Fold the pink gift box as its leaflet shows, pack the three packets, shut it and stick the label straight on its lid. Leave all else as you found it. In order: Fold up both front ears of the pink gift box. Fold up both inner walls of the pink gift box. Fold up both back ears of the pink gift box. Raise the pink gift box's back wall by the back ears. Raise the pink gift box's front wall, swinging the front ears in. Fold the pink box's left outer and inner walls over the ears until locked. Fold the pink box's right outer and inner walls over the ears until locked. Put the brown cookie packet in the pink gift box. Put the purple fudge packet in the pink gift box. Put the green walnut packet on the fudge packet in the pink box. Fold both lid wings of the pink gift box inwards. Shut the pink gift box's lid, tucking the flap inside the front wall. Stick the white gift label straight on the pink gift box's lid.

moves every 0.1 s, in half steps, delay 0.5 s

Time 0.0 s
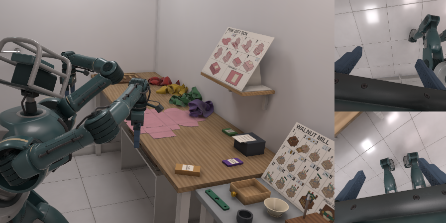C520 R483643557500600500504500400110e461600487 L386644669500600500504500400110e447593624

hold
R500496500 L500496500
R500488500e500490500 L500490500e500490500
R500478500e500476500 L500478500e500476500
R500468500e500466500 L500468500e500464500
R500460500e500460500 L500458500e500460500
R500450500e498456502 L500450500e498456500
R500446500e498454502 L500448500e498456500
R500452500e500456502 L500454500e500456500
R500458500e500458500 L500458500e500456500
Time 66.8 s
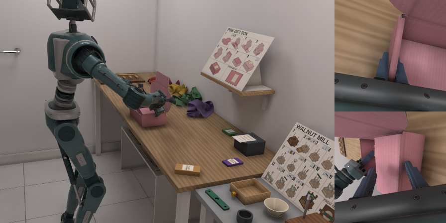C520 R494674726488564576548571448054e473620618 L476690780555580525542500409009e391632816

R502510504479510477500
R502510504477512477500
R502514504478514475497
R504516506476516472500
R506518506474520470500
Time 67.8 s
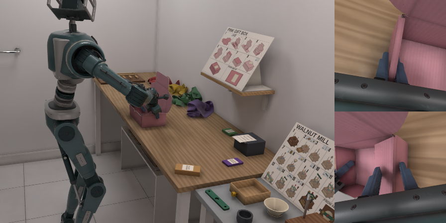C520 R496681726526581552554533422035e476619624 L476690780555580526542501409009e392632816

R508526493491508487500
R506528492498502496490
R506528494500500500492
R504524496498500502494
R502522498498498504495
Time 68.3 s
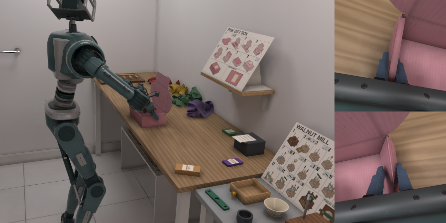C520 R498685726554580526541502409020e476628639 L476690781554580526543501410009e392632816

R502520500498498504495
hold
R502520500
hold
hold
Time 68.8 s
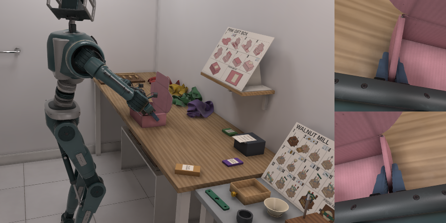C520 R499687725558578525540500408009e475630639 L476690781554580526543501410009e392632816

hold
hold
R502530496500500504507
R502540494
R503550490
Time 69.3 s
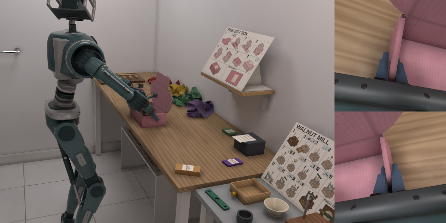C520 R499687725558578525540499408008e475630639 L476690781554580526543501410009e392632816

R503550488498500506507
R503548486
R503550484
R503548482
hold
